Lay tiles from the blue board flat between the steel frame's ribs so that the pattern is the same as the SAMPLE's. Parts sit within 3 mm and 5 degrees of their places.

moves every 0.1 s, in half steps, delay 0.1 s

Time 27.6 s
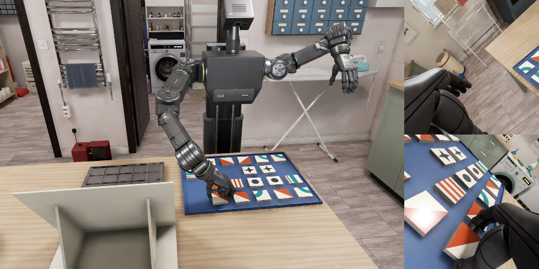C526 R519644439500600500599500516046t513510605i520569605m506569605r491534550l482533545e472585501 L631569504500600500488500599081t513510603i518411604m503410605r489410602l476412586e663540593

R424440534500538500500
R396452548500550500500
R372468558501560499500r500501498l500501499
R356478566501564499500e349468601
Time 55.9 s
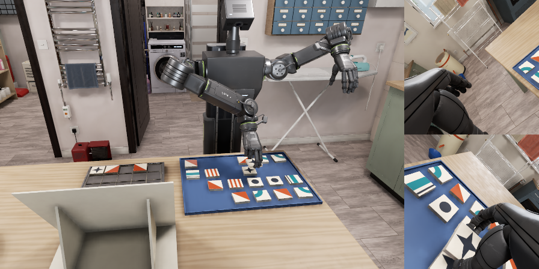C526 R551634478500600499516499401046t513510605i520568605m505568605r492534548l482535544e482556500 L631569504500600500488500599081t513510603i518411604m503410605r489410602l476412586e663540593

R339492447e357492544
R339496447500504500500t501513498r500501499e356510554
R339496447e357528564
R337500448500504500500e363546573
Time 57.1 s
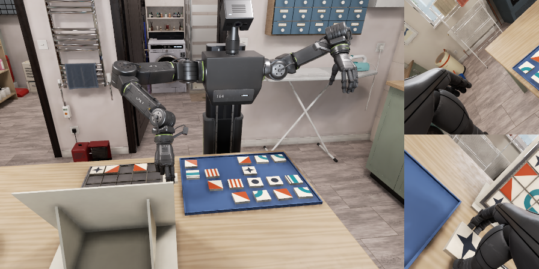C526 R472635450500600500513500401046t513510604i520568605m505568605r491535547l482535543e426566530 L631569504500600500488500599081t513510603i518411604m503410605r489410602l476412586e663540593

R425530476
R456526487
R480516494
hold
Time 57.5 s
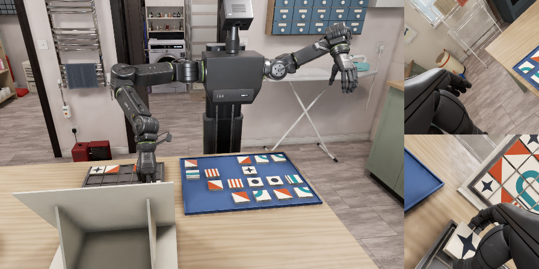C526 R462639447500600500512500401046t513510604i520568605m505568605r491535547l482535543e425569531 L631569504500600500488500599081t513510603i518411604m503410605r489410602l476412586e663540593

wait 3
R500498503
R501498504
hold
R503498503
hold
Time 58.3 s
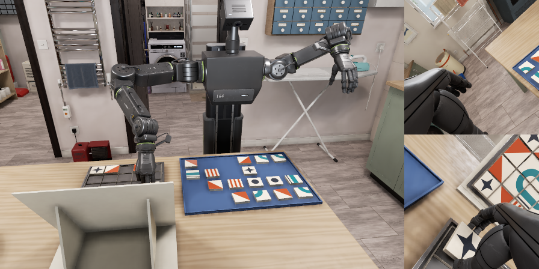C526 R462639447500600500512500401046t513510604i520568605m505568605r491535547l482535543e425569531 L631569504500600500488500599081t513510603i518411604m503410605r489410602l476412586e663540593

hold
hold
R500512503
R500524506
R500528506
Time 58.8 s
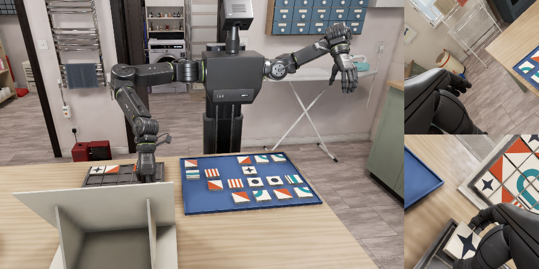C526 R462640447500600500512500401046t513510604i520568605m505568605r491535547l482535543e425569531 L631569504500600500488500599081t513510603i518411604m503410605r489410602l476412586e663540593

R500522503
hold
hold
hold
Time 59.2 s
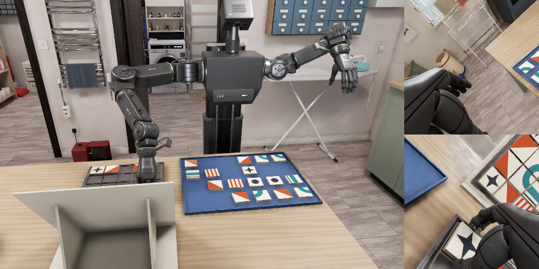C526 R463644447500600500512500401046t513510604i520568605m505568605r491535547l482535543e425570531 L631569504500600500488500599081t513510603i518411604m503410605r489410602l476412586e663540593

R499502501t501510499i499496500m500495499r500501500
Rt500503500i500499500m500498500
Rt500499500i500501500m500501500r500499500
Rt500499500i500501500m500502500r500499500
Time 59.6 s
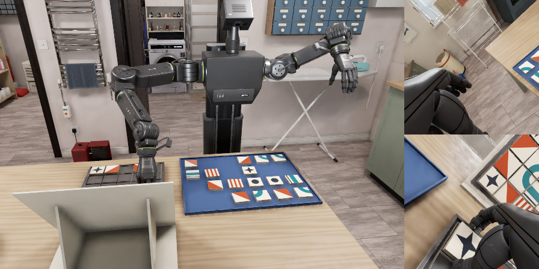C526 R463644447500600500512500401047t513509604i520569605m506568605r492536547l482535543e425571530 L631569504500600500488500599081t513510603i518411604m503410605r489410602l476412586e663540593

R500492503t500499500i500502500m500503500
R503480503t500498500i500503500m500503500
R520458503t500495500i500506500m500505500r500500501l500500501
R542446500500498500500t500491500i500508500m500508500l500499503
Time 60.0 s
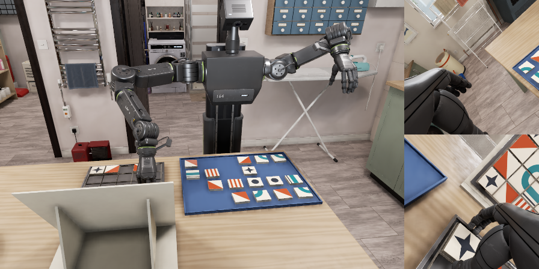C526 R463642447500600500512500401053t513506604i520572605m506572605r492535548l482535543e425570531 L631569504500600500488500599081t513510603i518411604m503410605r489410602l476412586e663540593

R578448498r500499505
R607458497t499496500r500499504l501498505e537478455
R633474497e552478439
R647484497r500500502e565484429
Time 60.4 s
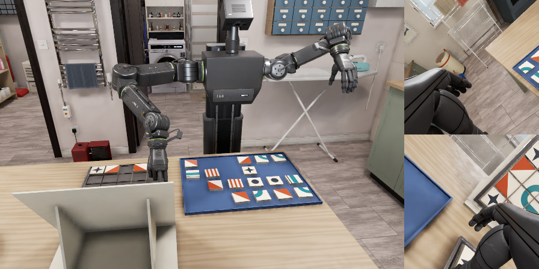C526 R475635446500600500513500401066t513500605i520578605m506578605r492534552l482533547e427568528 L631569504500600500488500599081t513510603i518411604m503410605r489410602l476412586e663540593

R656490497500498500500r500500502e580486422
R658492497l500500501
R660496498r500500502l500500501
R657496498
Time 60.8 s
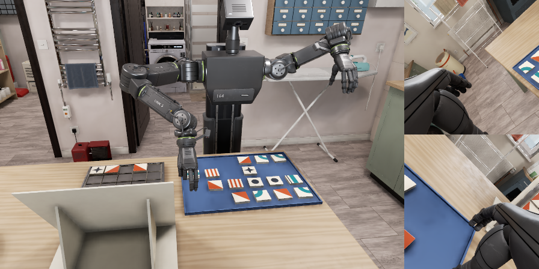C526 R503633445499600501513501401066t512500605i520579605m506579605r492533554l482533550e443565513 L631569504500600500488500599081t513510603i518411604m503410605r489410602l476412586e663540593

R657498498499498499500e613500435
R657502498
R658502497
R657506498
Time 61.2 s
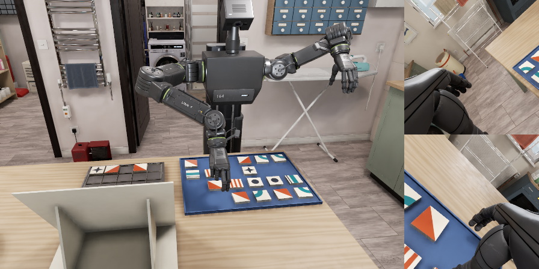C526 R525634445500600500514500401066t512500605i520579605m506579605r492533555l482533550e457565505 L631569504500600500488500599081t513510603i518411604m503410605r489410602l476412586e663540593

R646510498e630520466
R630518499499498499500e623520475
R600532498
R571544500
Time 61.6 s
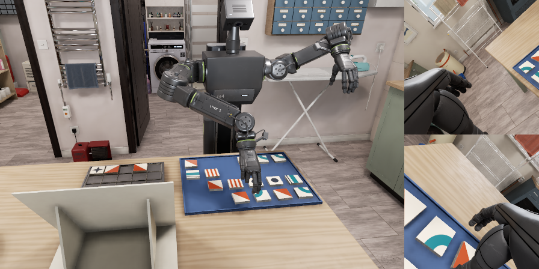C526 R549636444499600501514501401066t512500605i520579605m506579605r492533555l482533550e477568499 L631569504500600500488500599081t513510603i518411604m503410605r489410602l476412586e663540593

R538538501
R516524501
hold
hold
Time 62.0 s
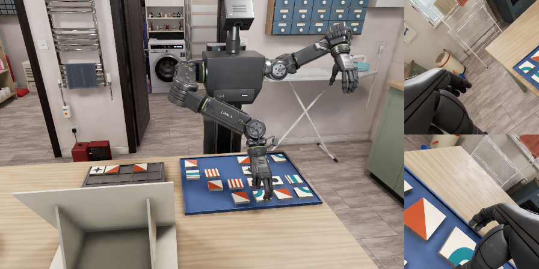C526 R556641444500600500515500401066t512500605i520579605m506579605r492533555l482533550e487572498 L631569504500600500488500599081t513510603i518411604m503410605r489410602l476412586e663540593

hold
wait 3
R494498500
hold
hold
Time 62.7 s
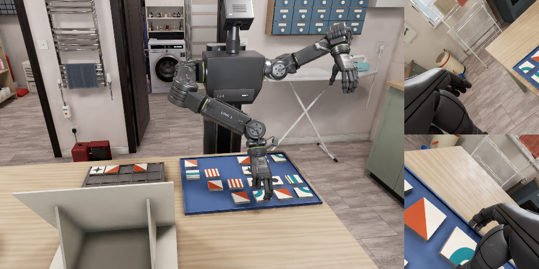C526 R556642444500600500515500401066t512500605i520579605m506579605r492533555l482533550e487573498 L631569504500600500488500599081t513510603i518411604m503410605r489410602l476412586e663540593

hold
hold
R499514501t500505500i500494500m500494500
R497528500t500511500i500488500m500488500
R499532501t500509500i500493500m500492500
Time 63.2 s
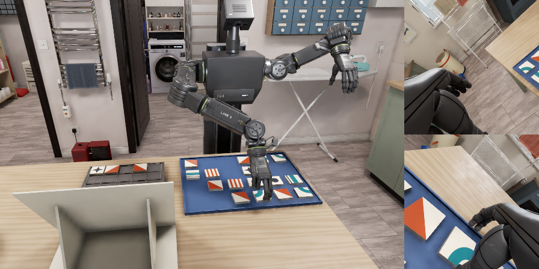C526 R556642444500600500515500401065t512500605i520578605m506578605r492533555l482533550e487573498 L631569504500600500488500599081t513510603i518411604m503410605r489410602l476412586e663540593

R499524501t500505500i500498500m500498500
Rt500500499i500498500m500499500
Rt500501500i500498500
R496500501t500506500i500495500m500496500r500500499l500500499
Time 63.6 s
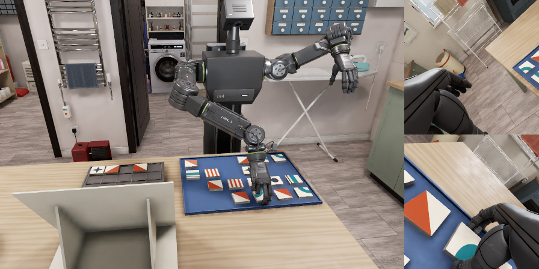C526 R556646444500600500515500401050t513508604i520570605m506570605r492533555l482533550e488576498 L631569504500600500488500599081t513510603i518411604m503410605r489410602l476412586e663540593

R496498501t501512500i500494500m500494500r500500497l501500498
R496486501t501512499i500493499m500494499
R494472503500498500500t501512499i499492499m499493499l501500498
R479450507500490500500m499493499r500500498l500500498
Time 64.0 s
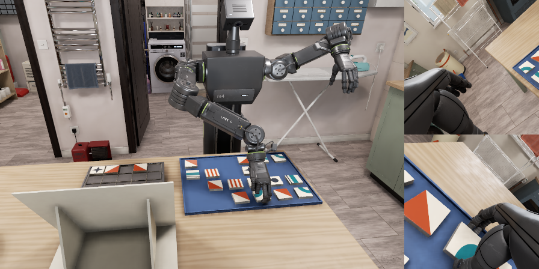C526 R556645444500600500515500401046t513510605i520568605m506568605r492533552l483533548e487575498 L631569504500600500488500599081t513510603i518411604m503410605r489410602l476412586e663540593

R455436514500480500500t500512499r500500498e435452506
R418440523500464500500r500500498l500500498e397450513
R386452530500452500500e363458527
R359468537503442500500r500500498l501501498e345468543
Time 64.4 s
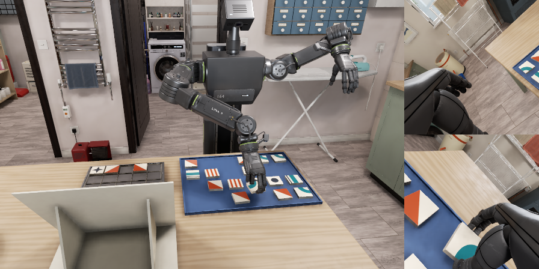C526 R548637446500600499527499404046t513510605i519568605m505568605r492533550l482533546e479569499 L631569504500600500488500599081t513510603i518411604m503410605r489410602l476412586e663540593

R345480543503440500500e339476560
R338488544501438499500
R335492547501438499500r500501499l500501499
R333494546501438499500
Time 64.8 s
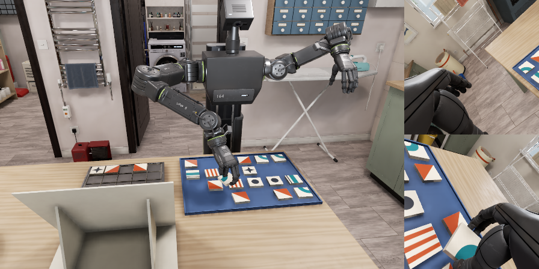C526 R524634452499600500557500418046t512509605i519568605m505568605r492533549l483534544e453565507 L631569504500600500488500599081t513510603i518411604m503410605r489410602l476412586e663540593

R335494544501438499500
R335498544501438499500
R335498544501436499500r499501499l499501499
R335498544500436500500
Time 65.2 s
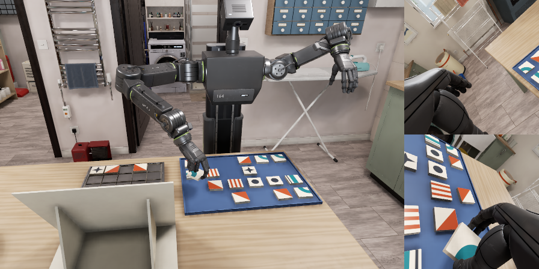C526 R497633459499600500581501442046t512509605i519568605m505568605r492534548l482534544e432567522 L631569504500600500488500599081t513510603i518411604m503410605r489410602l476412586e663540593

R335500544501436499500e447526571
R335500544501436499500e462516558
R336502546501438499500r500501499e475510543
R347506543501438499500e487508524
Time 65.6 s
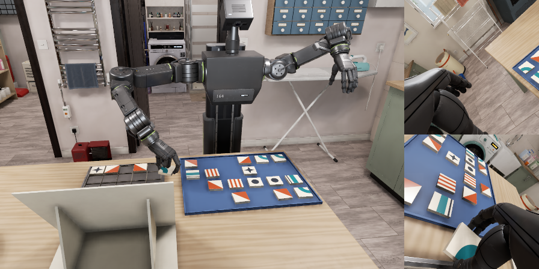C526 R471634465499600500596501473046t512509605i519568605m505568605r491535547l481535543e422572535 L631569504500600500488500599081t513510603i518411604m503410605r489410602l476412586e663540593

R364512537500440500500
R394524530500448500500
R424534523500460500500
R455528514
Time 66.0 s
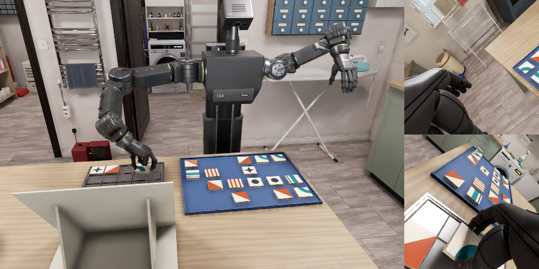C526 R450636471500600499600500504046t512509605i519568605m505568605r491536547l481535543e421574538 L630569504500600500488500599081t513510603i518411604m503410605r489410602l476412586e663540593

R477516509501488501500
hold
hold
hold
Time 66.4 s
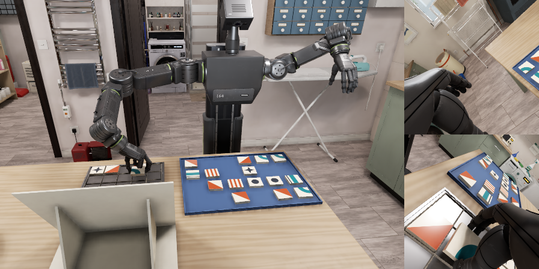C526 R446639472500600500599500512046t512509605i519568605m505568605r491536547l481535543e421575537 L631569504500600500488500599081t513510603i518411604m503410605r489410602l476412586e663540593

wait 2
Rt499513499m501494499l501500500
R503498500
R504498501
hold
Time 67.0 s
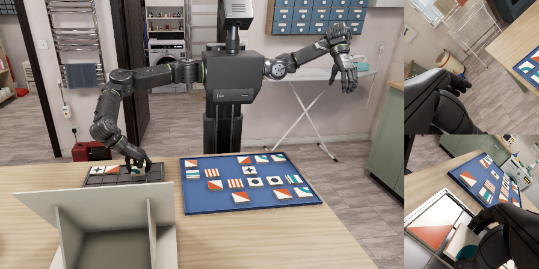C526 R446639472500600500599500512046t511509605i519567605m506568605r491536547l482536543e422575537 L631569504500600500488500599081t513510603i518411604m503410605r489410602l476412586e663540593

hold
Rt502513499i500494500
hold
hold
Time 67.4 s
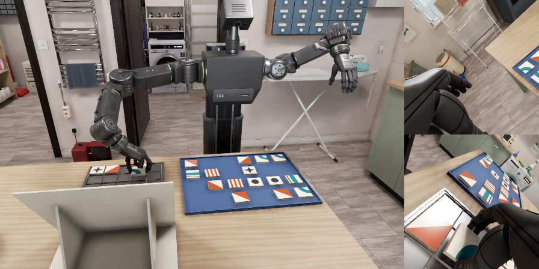C526 R446639472500600500599500512046t511509605i520567605m506568605r491536547l482536543e421575537 L631569504500600500488500599081t513510603i518411604m503410605r489410602l476412586e663540593

R500512503500502500500
R500524503500506500500
R500530503
R500524503
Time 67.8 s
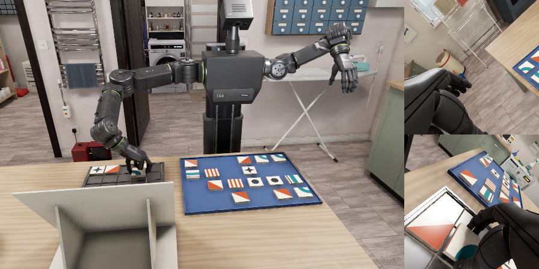C526 R446642472500600500599500510046t512509605i520567605m506568605r491536547l482536543e422575537 L631569504500600500488500599081t513510603i518411604m503410605r489410602l476412586e663540593

hold
hold
R500500503t502513498
hold
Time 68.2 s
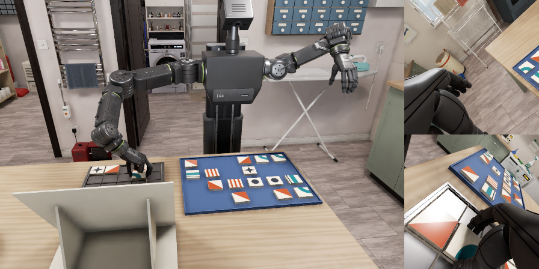C526 R446644472500600500600500509046t512509605i520567605m506568605r491536547l482536543e422576536 L631569504500600500488500599081t513510603i518411604m503410605r489410602l476412586e663540593

hold
R500500503t501506500i500497500m499497500
Rt499500500i500499500m500499500
Rt499499500i500501500m500501500
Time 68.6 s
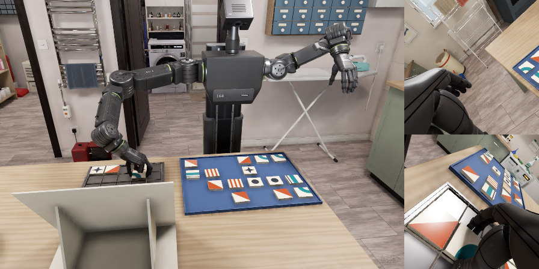C526 R446644472500600500600500509046t513509604i520568606m506568605r491536547l482536543e422577536 L631569504500600500488500599081t513510603i518411604m503410605r489410602l476412586e663540593

Rt499499500i500502500m500502500
R501490501t500498500i500503500m500503500
R504478501t500497500i500503500m500503500
R521460507t500492500i500509500m500509500r500499503l500498502
